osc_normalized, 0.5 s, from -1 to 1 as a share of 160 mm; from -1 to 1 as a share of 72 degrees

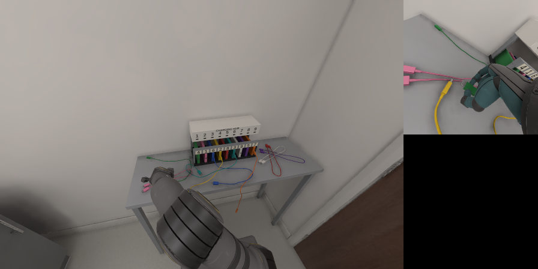R 477 222 894, 6 12 -99, 92 -40 1, 5, tips 15 26 90, 15 50 92, 5 38 53. Base. Camera 25 141 1504, 79 -17 -59, -21 -98 0

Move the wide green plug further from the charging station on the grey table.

[-0.167, -0.093, -0.159, 0.001, 0.002, 0.164, 1.00, 0.000, 0.000, 0.000, 0.000, 0.000, 0.000, 0.000, 0.000, 0.000, 0.000, 0.000, 0.000]
